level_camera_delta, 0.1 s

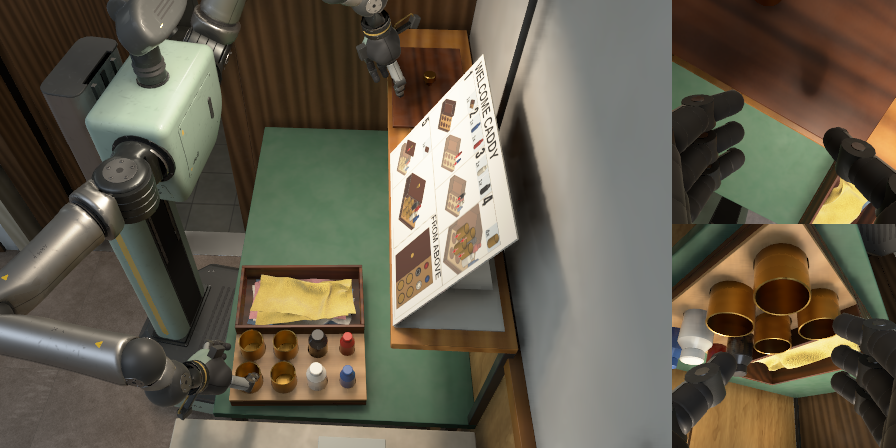R -208 1111 506, 33 81 49, -84 1 55, 66, tips 0 -43 145, 23 41 147, 0 41 147, -23 41 147. L 125 821 1064, 27 96 12, 40 0 -92, 55, tips 0 37 145, 23 -35 147, 0 -35 147, -23 -35 147. Base. Camera 2065, 0 78 62, 100 0 0

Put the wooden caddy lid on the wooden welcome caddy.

R499494498499500501501t500500500i500500500m500500500r500500500 L529497516502499496501t500500500i500500500m500500500r500500500 B500500500
